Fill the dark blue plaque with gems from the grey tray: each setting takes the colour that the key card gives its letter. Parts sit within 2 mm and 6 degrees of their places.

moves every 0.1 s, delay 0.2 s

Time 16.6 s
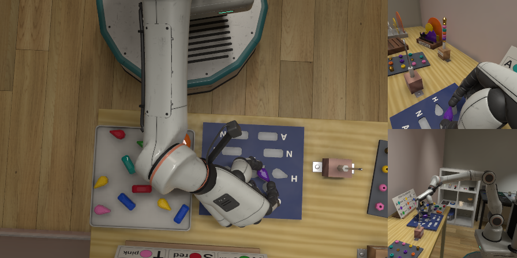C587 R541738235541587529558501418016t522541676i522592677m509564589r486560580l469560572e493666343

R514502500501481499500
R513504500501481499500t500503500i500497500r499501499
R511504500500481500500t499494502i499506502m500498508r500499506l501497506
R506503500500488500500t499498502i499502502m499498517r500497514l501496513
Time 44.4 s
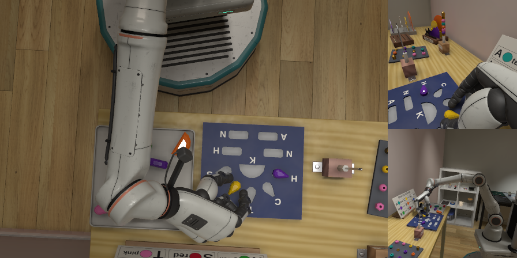C587 R525745229542584535567498425012t521543677i522591679m509562599r486558590l469557580e487673329

R500491501m500500503r500499502l500500502
R500487501m500500503
R498484502500502500500t500495500i500504499m499500503l501499501
R494483503500506500500t500491500i500509499l501499501
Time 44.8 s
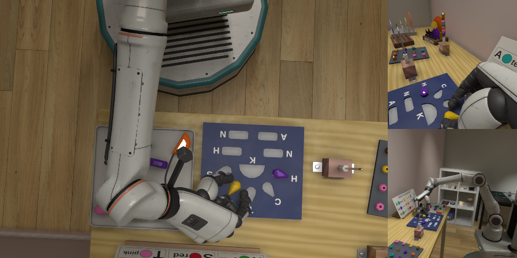C587 R525744229542584535567498425012t521543677i522591679m509562602r486558593l469557583e487672329

R488485505500511500500
R482489507500516501500
R475494510499519501500t501498500
R470497512499519501500
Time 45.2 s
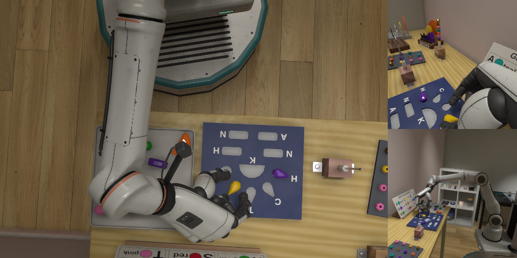C587 R523737230544584531560498420023t521536677i522598678m508562605r486557594l470555584e487669335

R466499513500519501500
R463501513500519501500
R462502514500519501500
R461504514500519501500
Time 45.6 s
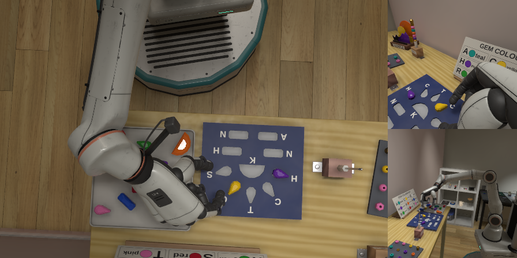C587 R511736233551584517534499406025t521534677i522599678m508562605r486557594l470555584e487663350

R462506514500519501500
R465507513501518502500
R469507512501518502500
R475506510500519501500
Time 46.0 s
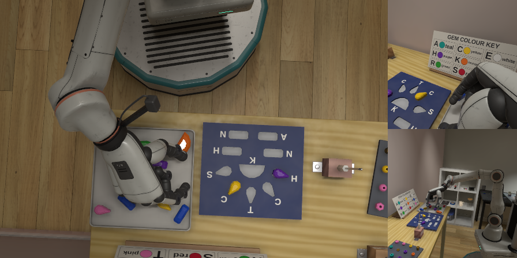C587 R494738238554584502506499400025t522534677i522599678m508562605r486557594l470555584e489661363

R481505508500517501500
R489503506501513502500
R494502503501508502500m501500500
hold
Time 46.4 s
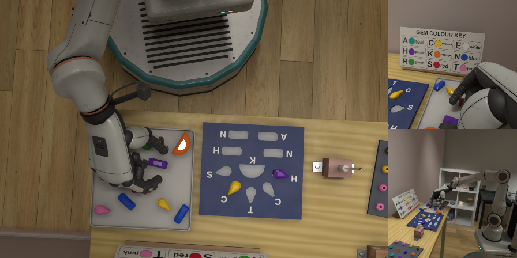C587 R483741242552584488478499402025t522534677i522599678m508562605r486557594l470555584e493660373

hold
R500499500
R500499500500500500500
R500501500t500505500i500496500
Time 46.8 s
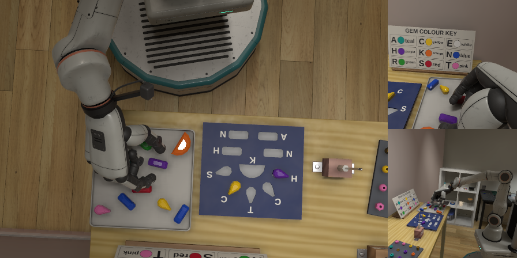C587 R481741242550585485471500404025t522534677i522600678m509562605r486557594l470555584e494660376

R501504500i500490500
R501507500t500505500i500490500
R500508500t500504500i500496500
R500509500t500504500i500497500
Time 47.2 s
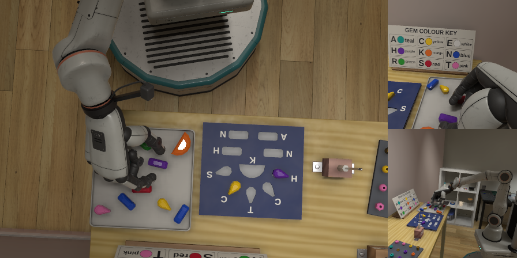C587 R481742242550585485471500404020t522537677i522596678m509562605r486557594l470555584e494660376

R500509501t500504500
R500507501t500502499r500500499
R500504500t500506498i500493498m500500497r500501496l500501497
R500502500t500501500i500499500m499500500r500500499l500500501
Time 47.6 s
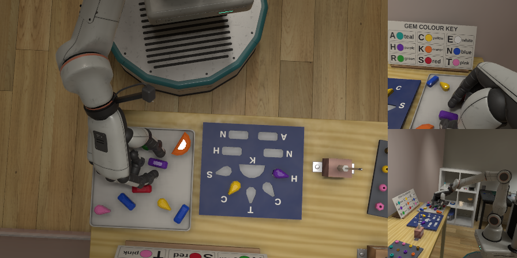C587 R481746242550585485471500404012t522542677i522590678m509562605r486557594l470555584e494660374

Rt500504499i500497499m499500499r500500499l500500499
Rt500506499i501496499m500500496r500501496l500501497
Rt499499501i499501501m500500501r500500501l500500501
Rt499500501i499500501
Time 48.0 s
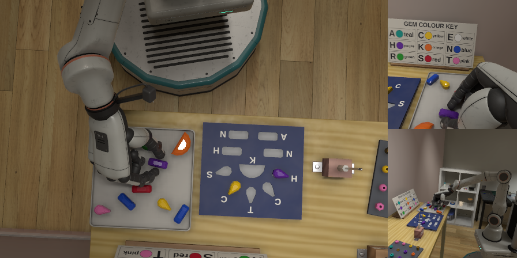C587 R481747242550585485471500404007t522545676i522586677m509561604r486557592l470556584e493660374

Rt499497501i499503501
Rt501505499i501495499m500501499r500500499l501500499
Rt500502500i500498500m500500501r500500501l501500500
Rt500504500i500497500m500500501
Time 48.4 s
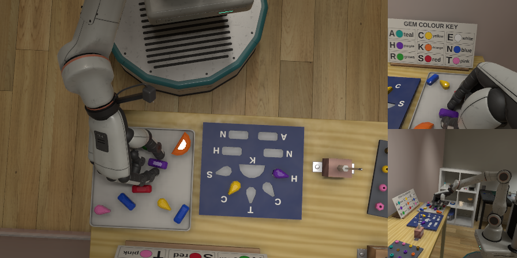C587 R481747242550585485471500404006t521546676i522586678m509561605r486557593l469556585e493660374

Rt500499500i500501500
Rt500503499i500497499m500500498r500500498l500500498
Rt500502499i500498499m500499495r500500496l500500496
Rt500503499i500497499r500500496
Rm500500495r500500496l501501496
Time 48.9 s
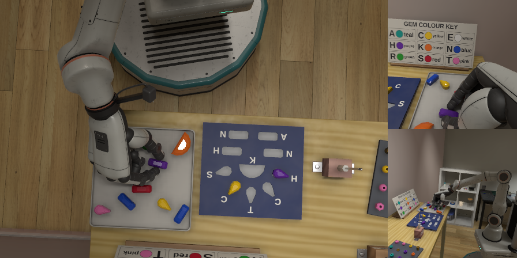C587 R481747242550585485471500404003t521548676i522583678m509562604r486557593l470556583e493660374

Rm500500496r500501496
Rm500500496l500501497
Rt500503500m500501496r499501497l500501498
R500497500r499501497l500501498
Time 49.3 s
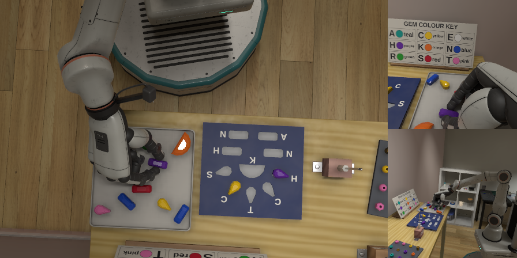C587 R481747242550585485471500404002t521549676i522583677m509561598r486557587l470557579e493660374

R500493500t500504499m500501498
R500488501i500497500m500500498r500502498l500500499
R501485501500499500500t501505499l500500499
R505484502i501496499m500500498r500501498
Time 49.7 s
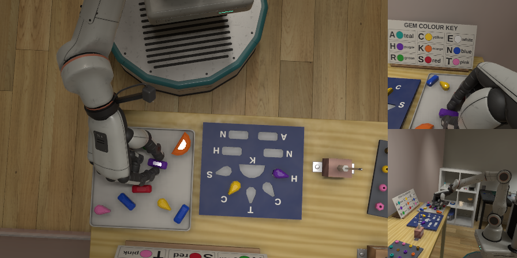C587 R481746242550585485471500404002t521549676i522583677m509563595r486558584l469558576e494660374

R512484502500498500500i501494498l501501499
R522486504500497500500t500505499m500500498l501501499
R531491505500496500500t500507498r500501499l501501499
R540496507500495500500i501494498m500501498r499501498l500500498
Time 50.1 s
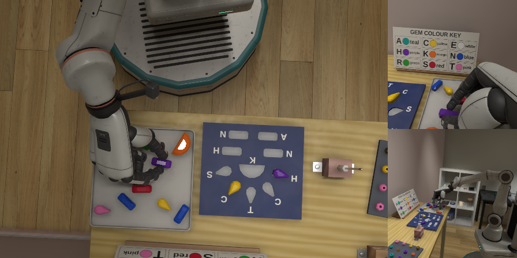C587 R485739243550585486473500404002t522549676i523582678m509563593r486559583l469558575e495660377

R545500508500495500500t501508498i501493498m500501498l500500498
R548502508500494499500t501509498i501492498m500501498r500501498
R546504508500494499500m500500498l500501499
R541504507500495499500
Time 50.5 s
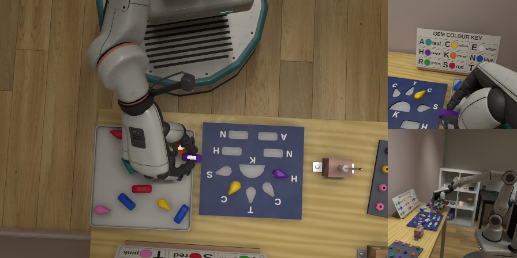C587 R503738246550586490480500402002t521550676i523582678m509564591r485560581l469559573e496660383

R535504506500495499500i501491497r499501499
R525504504
R516504503500498499500
R507503502
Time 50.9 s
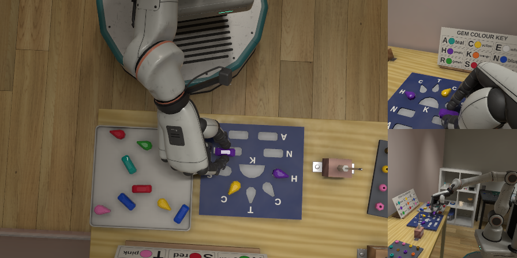C587 R520740249551586494488500401001t521550677i522582678m509564589r486561580l468560573e495661386

R502502501
hold
hold
hold
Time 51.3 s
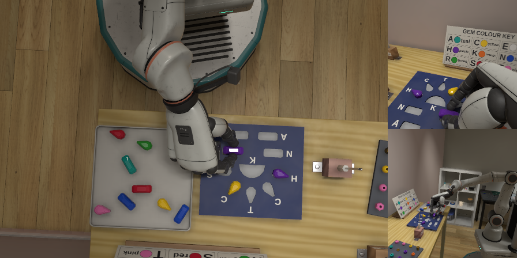C587 R523741249552585494489500401001t521550677i523582678m509564589r485561580l468560572e494661386

R499501500501500499500
R499503500
R499505500501501500500t501510497
R499505500501501500500
R499505500
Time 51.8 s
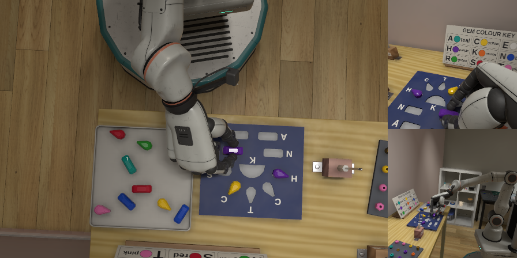C587 R523742249553585495489501401001t521550677i523582678m509564589r485561580l468560572e494661385

R499505500
R500504500
R500502500
R500501501
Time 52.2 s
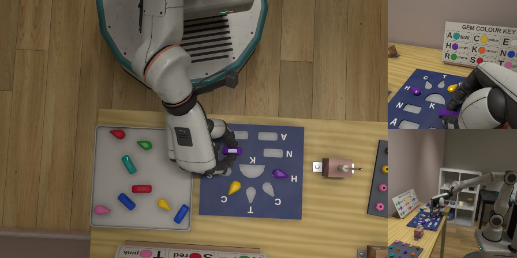C587 R523744249553585496488502401001t521550676i523582678m509564589r485561580l468560572e494661384

hold
hold
hold
Rt501505499i501496499
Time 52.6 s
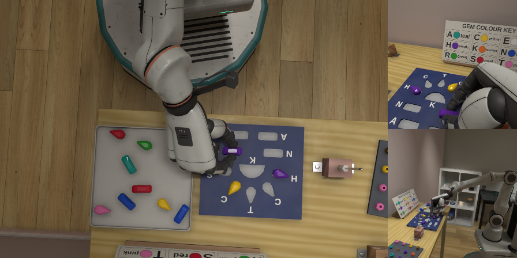C587 R523745249553585495488502401001t521550676i523582678m509564589r485561580l468560572e494661384

Rt500499500i500499500
Ri500501500
Rt500498500i500502500
Rt500498500
Rt500497500i499504500m500500502r500499501l500499501
Rt500496500i499504500m500497505r501497504l501497504
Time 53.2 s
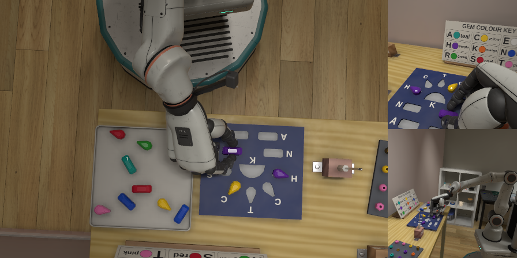C587 R523745249553585495488502401004t521548677i523584678m509564589r485561580l468560572e494661384

Ri499504500m500496507r501495506l502496506
Rm500499505r500498509l501499506
Rm499501510r500500506l501499504
R500499500r500499504
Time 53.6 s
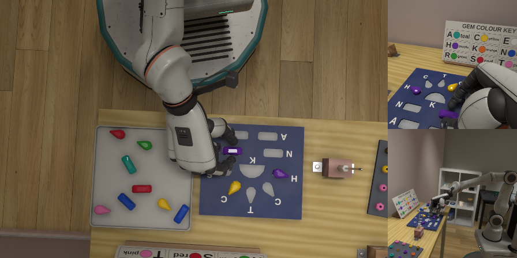C587 R523745249553585495488502401008t521544677i522588678m510560595r486557585l469556577e494661384

R499496500r500500503l500500502
R499491500m500500503r500500503l500500502
R500487500r500500503l501500502
R497485499500502500500t500494500i499505500l501500502
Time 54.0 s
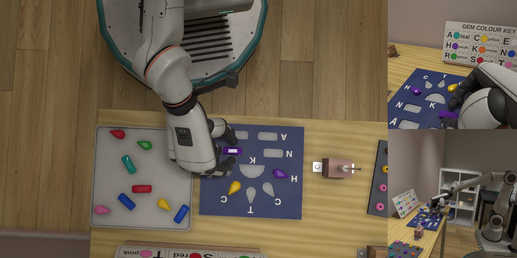C587 R523744249553585496488502401010t521544677i522589678m509562604r486557591l469556581e494661384

R492484495500505500500t500490500i499510500l501500502
R484487490500510500500l500500502
R474491483499515499500i500506500
R467497477499518499500
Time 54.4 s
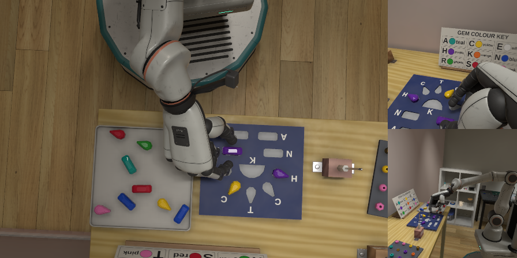C587 R520738247552585493483502402020t521537677i521595678m509562605r486557593l470556584e494661386

R461502473499519500500
R458506471499519500500
R457507469499520500500
R460509472499520501500
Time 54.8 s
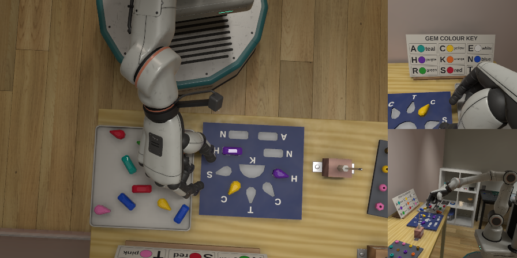C587 R505737236550584479457502410024t521534677i522599678m509562605r486557593l470556584e494660383

R465508475498519501500
R473506480498517501500
R481503486499513501500
R489502492499508501500
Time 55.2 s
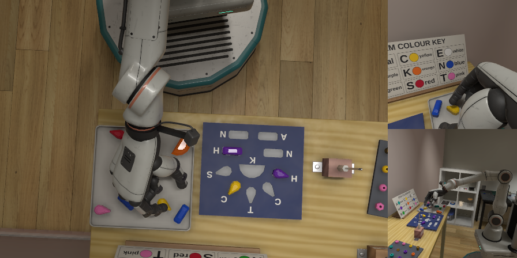C587 R489741224542584465434502425024t521534677i522599678m509562605r486557593l470556584e493660374

R495501497499504501500
hold
hold
hold
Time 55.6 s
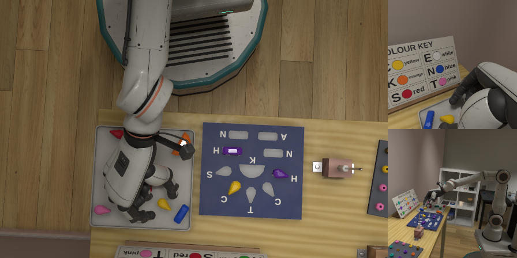C587 R484742221538583460427501432024t521534677i522599678m509562605r486557593l470556584e493660370

R499503501t501507500i500495500
R499506501
R499508500t500506500i500495500
R499508500500501500500t500503500i500495500
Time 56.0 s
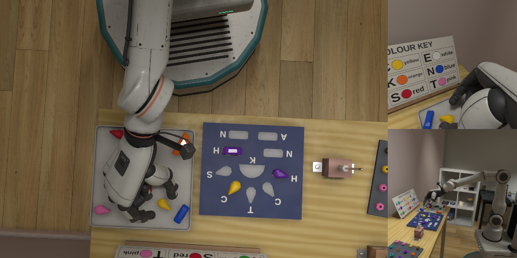C587 R484743221538584460427500432020t521538677i522597678m509561605r486557593l470556584e493660370

R499508501t500503499i500496499m500500499l501500499
R500508501t500501500i500498500m500501500l501500500
R500506501t500501499i500497499
R500504500t500504499i500495499m500500498r500501498l500500498
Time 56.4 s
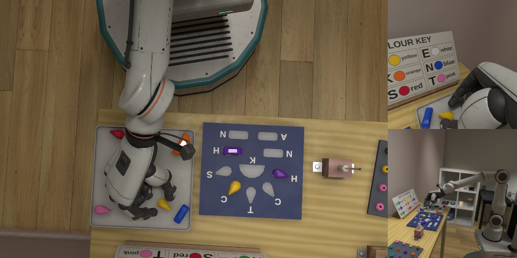C587 R484746221537584460426500433012t522543676i522591678m509561605r486557593l470556584e493660369

Rt499500500i500499500m500500501r500501500l500500501
Rt500503500i500498500m500500499r500500499l500500499
Rt499498501i499501501m500500502r500500502l500500501
Rt500502501i500497501
Rt500503501i500496501
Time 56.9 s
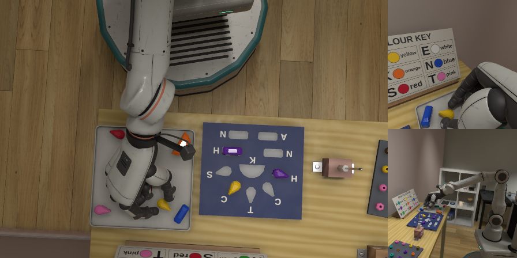C587 R484748221537584460426500433009t522545676i522589678m509562604r486557593l470556584e493660368

Rt500505500i501494500
Rt500506500i501493500
Rt500503499i501495499m499500499r499500499
Rt500507498i501492497m500500497r499500497l500500498
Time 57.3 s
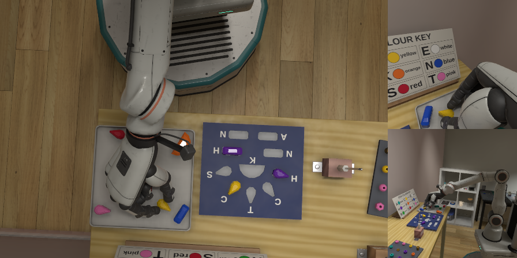C587 R484748221537584460426500433005t522547677i522586679m509562606r486557594l470556584e493660368

Rt501510497i502489496m500499495r500500496l501500496
Rt501511497i501491497m500500495r500500496l501501496
Rt501512496i501490497m500500495r500500496l501501496
Rt501512497m500500495r500500496l501501497
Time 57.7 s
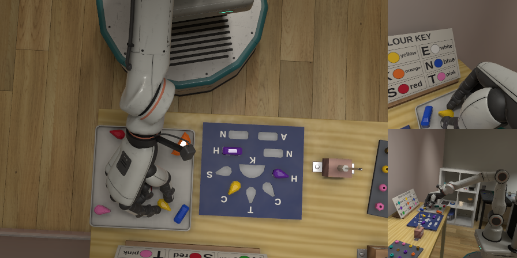C587 R484748221537584460426500433004t522547677i523583678m509561602r486557591l470556581e493660368

Rm500500496r500501496l501501497
Rt501511497m500500496r500501496l500501497
R500499501m500500496r500501496l500501497
R500496501
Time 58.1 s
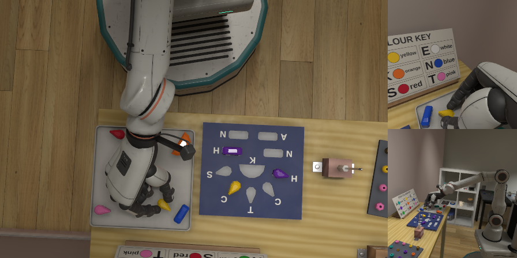C587 R484748221537584460426500433004t522547677i522584678m509562596r486557586l470558577e493660368

R500493501m500500496r500501496l500501497
R500488500
R501485501m500501497r499502498l500501498
R506483502
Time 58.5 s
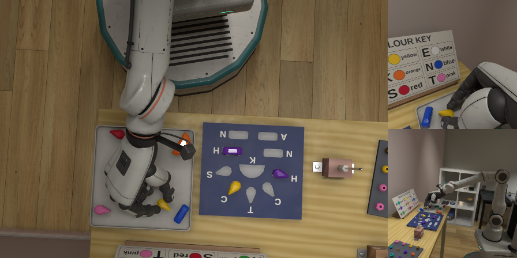C587 R484746221537584460426500433004t522547677i522584678m509562592r486558581l469559574e493660369

R513483503500501500500m500502498r499502499
R526487504500503500500
R537492506501505500500
R547496508500506500500
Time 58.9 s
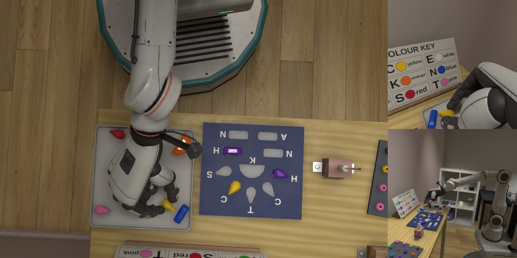C587 R488739221537584459425500434005t522547677i522584678m509564589r486560580l469560573e493660372

R552498509500506500500
R554500509500507500500
R554502509500507499500
R554504509501506499500
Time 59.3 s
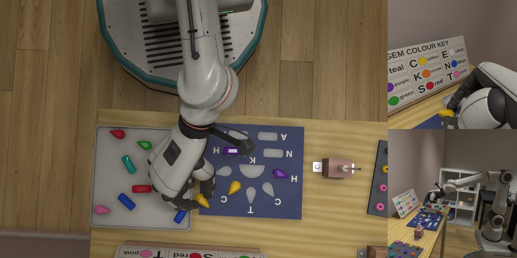C587 R508738225532584456419500441005t522547677i522584678m509565589r486560580l469560572e493660374

R553505509501506499500
R549506508501506499500
R542506507501504499500
R530506505501502499500
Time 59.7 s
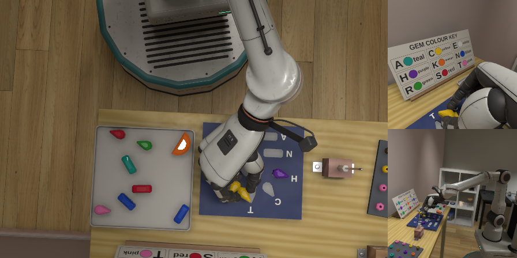C587 R531739228526584452413499451005t522547677i522584678m509565589r486560580l469560572e495660369

R518505503501501499500
R508504502
R502502501500500499500
hold
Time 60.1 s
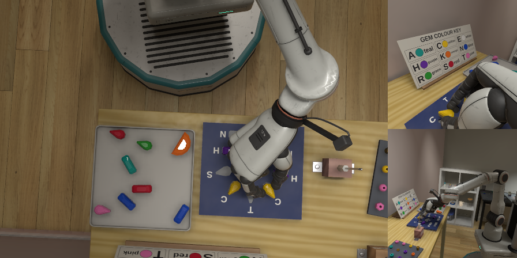C587 R542741230524584451411500455005t522547677i522584678m509565589r486560580l469560572e500661363

hold
hold
R499501501501499499500
R499503501501499498500
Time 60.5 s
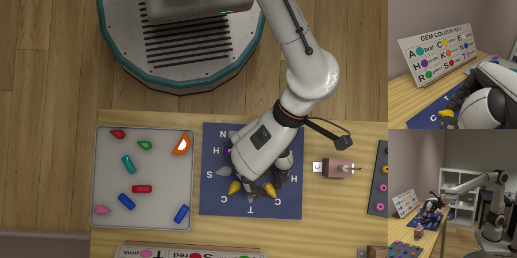C587 R543742230525584451411500455005t522547677i522584678m509565589r486560580l469560572e500661363

R499505500501499497500
R499505500
R499505501
R500505501
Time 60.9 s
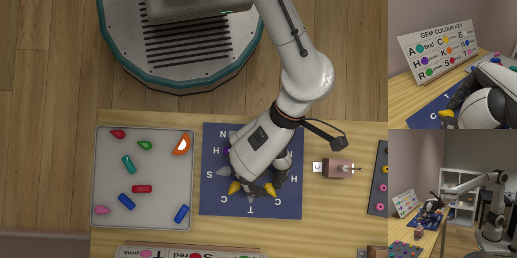C587 R543744230528584453412503453005t522547677i522584678m509565589r486560580l469560572e500661363

R500504501
R499503501
R499501501
hold
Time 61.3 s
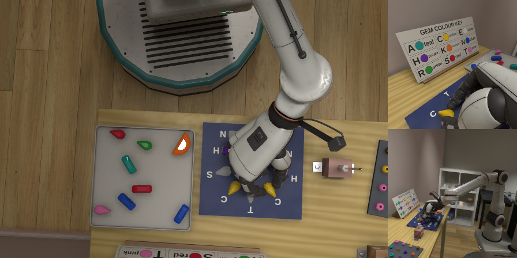C587 R543746230528584453412503453005t522547677i522584678m509565589r486560580l469560572e500661363

hold
Rt501506499i501495499
Rt500499500i500499500
Ri500501500
Rt500498500i500502500
Rt500498500i500502500
Rt500497500i499503500
